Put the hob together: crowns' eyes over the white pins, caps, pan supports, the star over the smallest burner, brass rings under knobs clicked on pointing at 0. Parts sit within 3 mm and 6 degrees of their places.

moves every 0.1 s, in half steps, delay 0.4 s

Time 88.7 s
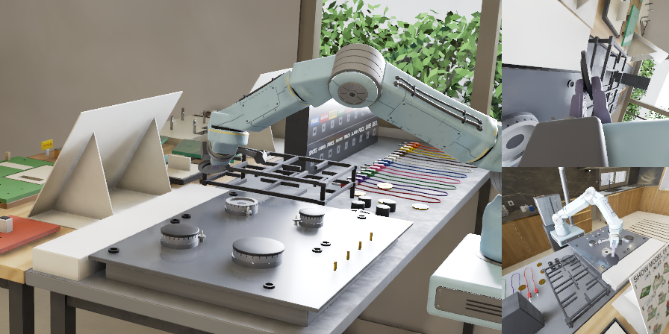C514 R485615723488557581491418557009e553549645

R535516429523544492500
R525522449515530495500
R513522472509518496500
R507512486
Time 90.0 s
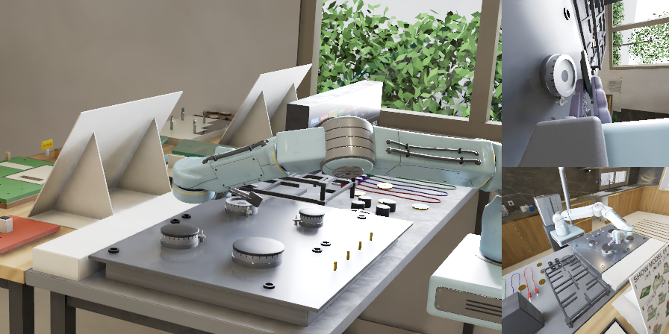C514 R499620697542528586512404525009e548579622

R503522501
R503514501
R502506504
hold
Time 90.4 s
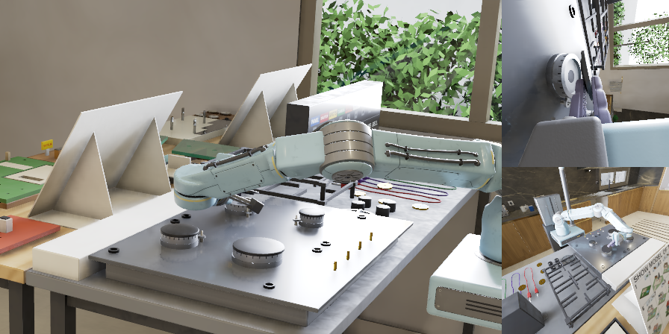C514 R499624697542528586512404525009e547581622

R501502502500500500517
hold
hold
hold
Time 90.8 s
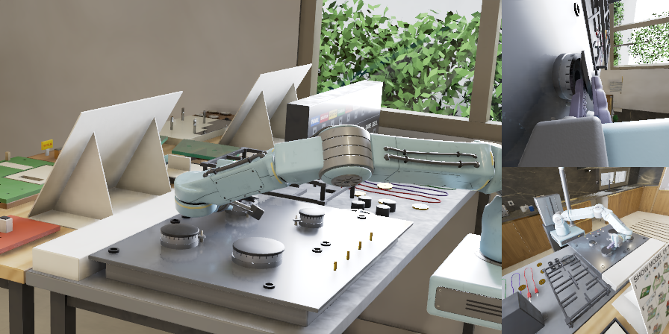C514 R500627698542527587512404524009e547583623

R500498500496500502500
R500500500485500507500
R500500500473500513500
R498500496468502517500
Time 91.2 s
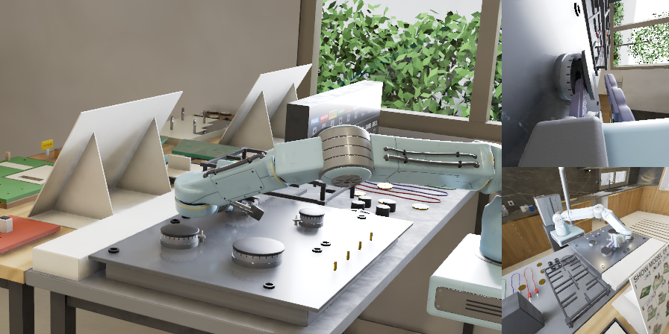C514 R500627698542527587512404524026e547583623

R496500491466502518500
R494502487468500517500
R493500485470500516500
R494500487480500509500
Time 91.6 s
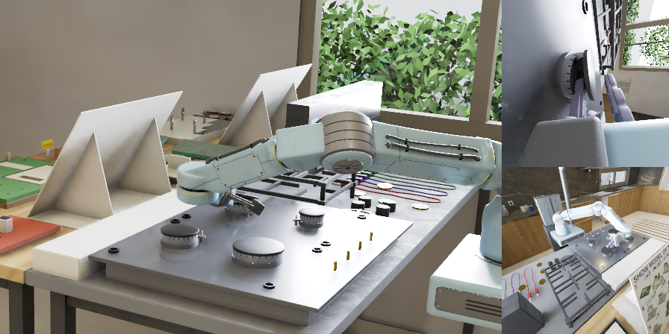C514 R500627698540541582518409537026e547577624

R492502488
R494508487
R494514487
R492514482
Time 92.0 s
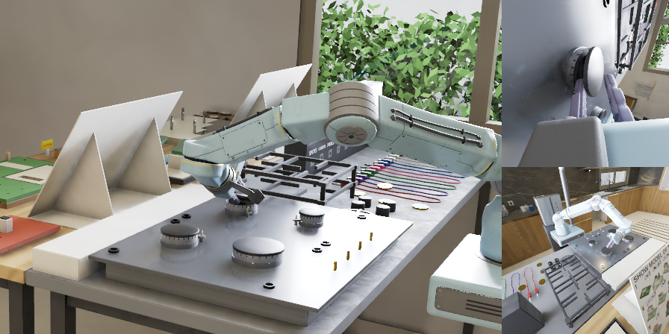C514 R498627695534563570528422556026e549564629

R489512476
R495498489
hold
hold
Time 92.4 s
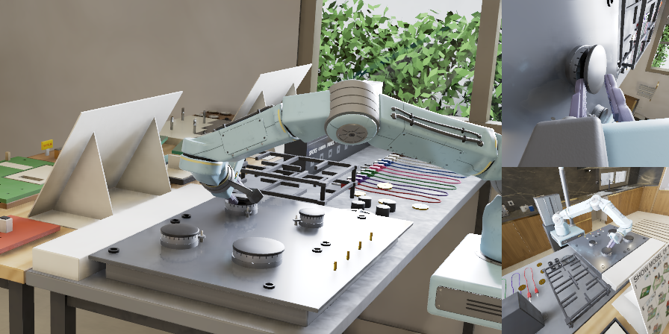C514 R497628693534564569529423557026e549564629

hold
R503476505
R505456515496504502503
R515454546488514508500
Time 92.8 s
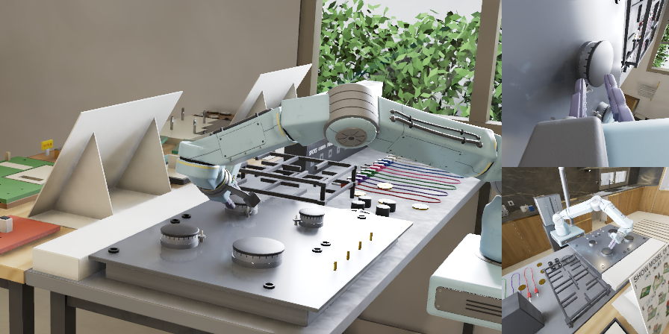C514 R496629690534564569528423557026e549565628

R526464580479522512505
R534472603473528517500
R535478605472530520500
R535480609472530522500
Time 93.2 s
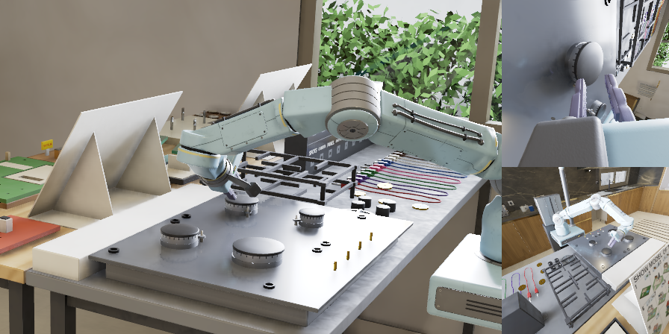C514 R497623693535566567531425558029e550562629

R535482609475530522505e515472603
R534488612477530526500e518480606
R531494609478530528500e520488610
R534496612478532528500e527494611
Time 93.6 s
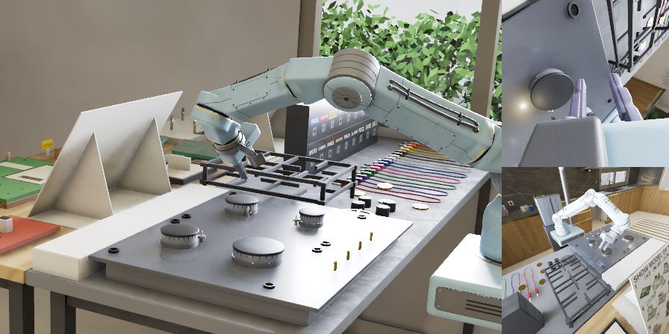C514 R504617715537582544552442563032e551551649

R532498613480530529503
R532502613483530530500
R531506611485530529500
R528508604488526526500
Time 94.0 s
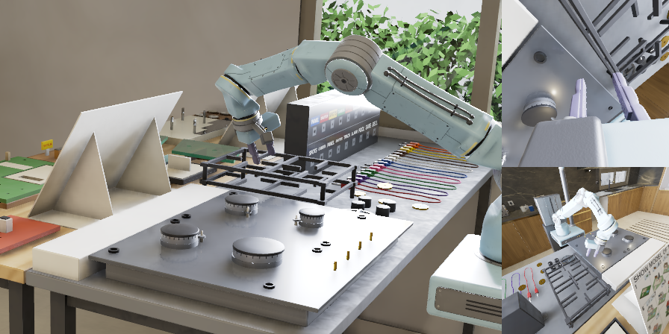C514 R511614739527594520576466556037e555547672

R522512587492518521500
R514520555495510513500
R509526529498506505500
R501518511
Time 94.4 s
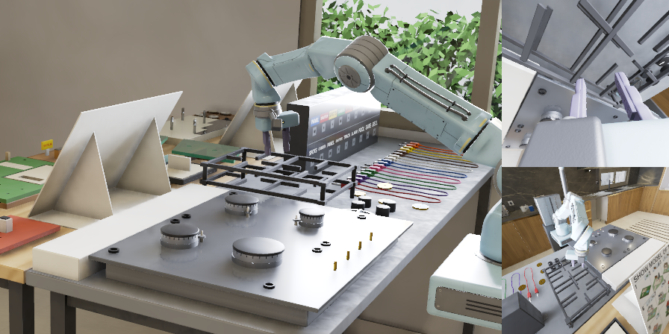C514 R518615764509600504591491540040e562549697

hold
hold
hold
hold
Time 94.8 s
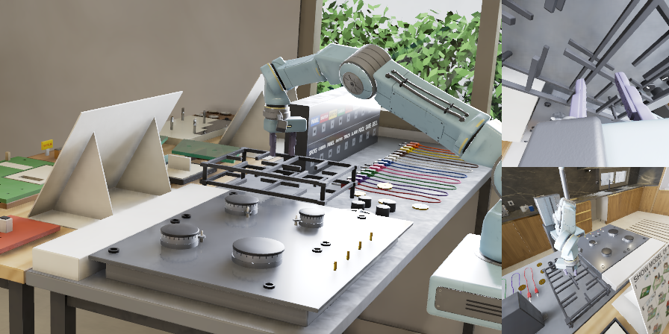C514 R520619775501600500594499533040e567554709

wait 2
R502520499
R503540501501500502500
R500544500
R501532502500500500460
R504518500
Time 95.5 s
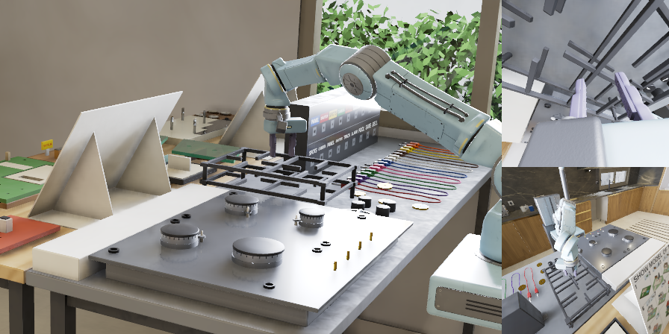C514 R520619775501600500594499533040e566554710

R508506503
hold
hold
R502474499
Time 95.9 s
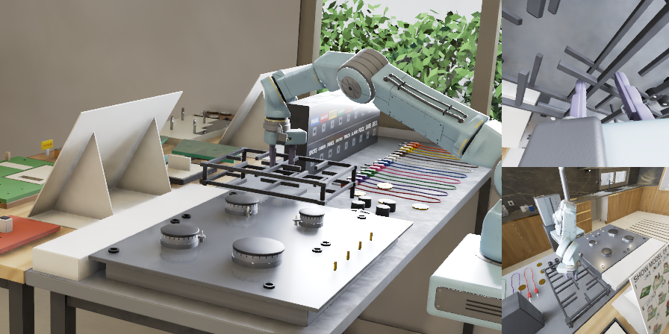C514 R521627775500600500594500533037e565557710

R500450491
R489434457
R478434415e488436426
R470448386
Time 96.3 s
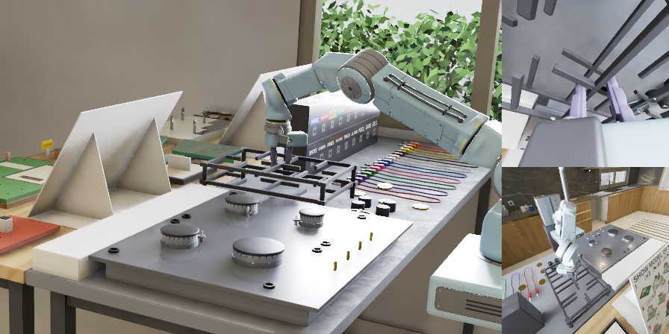C514 R521628775500600500594500533027e566557710

R470464377
R471476375
R470478373
R470478373
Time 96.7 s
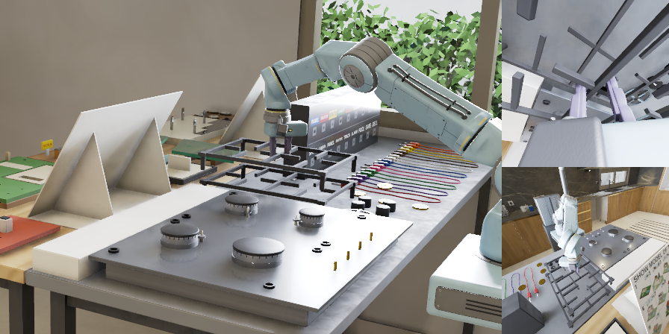C514 R519619766500600500595500533027e565548702

R471480375
R471484375e498478415
R469486376500498500500
R469490376
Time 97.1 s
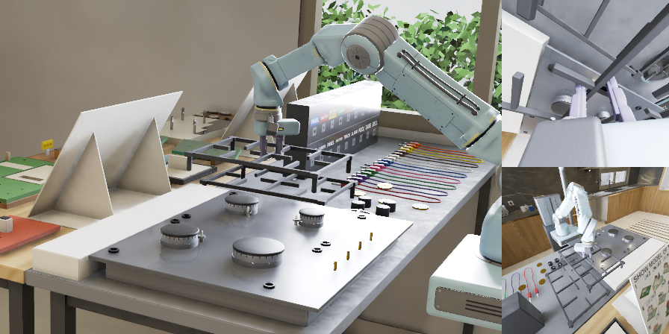C514 R513614739500600500595500532027e564536681

R471490375
R471492375
R470496373
R470498373
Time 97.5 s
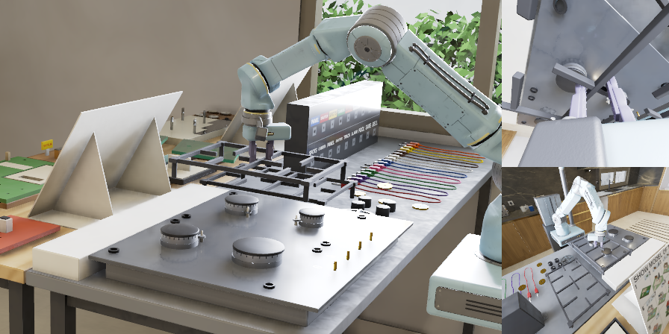C514 R506612711500600500595500532027e564531662

R472500377
R472500377e499520430
R471502375500498500500e497524431
R470504373
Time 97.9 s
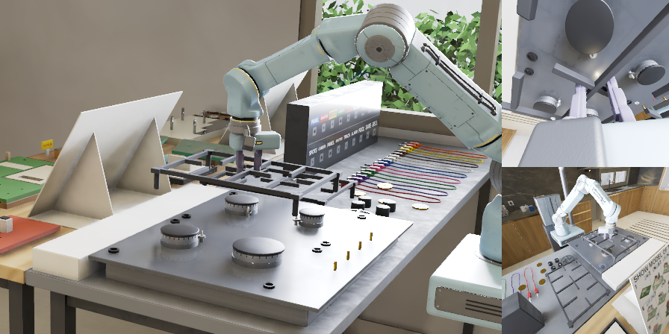C514 R500612684500600500595500532027e565529646

R470506377
R474512391
R480520408
R488526446
